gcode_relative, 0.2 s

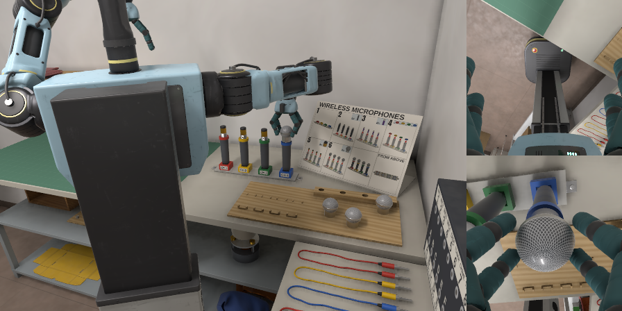R 498 -491 980, 0 0 -100, -60 -80 0, 46, tips 18 -31 131, 19 31 131, -19 31 131, -19 -31 131. L 482 38 1338, 0 0 -100, 0 -100 0, 112, tips 19 66 131, 19 -66 131, -19 -66 131, -19 66 131. Base. Camera -713 -133 1441, 91 -11 -40, -14 -99 -6

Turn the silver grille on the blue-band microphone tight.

T1 G91 G1 X0.6 Y0.7 Z0.6 A0.0 B-0.1 C22.6 S45.7
